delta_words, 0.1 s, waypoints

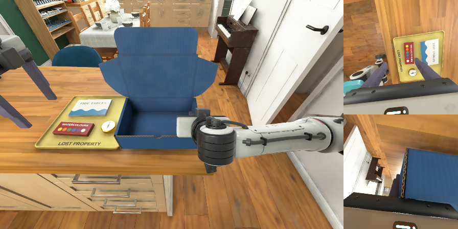R 78 359 355, 0 56 83, -100 0 0, 9. L -367 265 289, 0 100 0, 0 0 100, 100. Base. Head 0 45. Camera 427, 0 71 71, 100 0 0

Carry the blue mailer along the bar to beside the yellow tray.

R right 4 down 4 tipaway 0 close 9 L right 1 down 4 away 7 ccw 1 B500500500 E498499
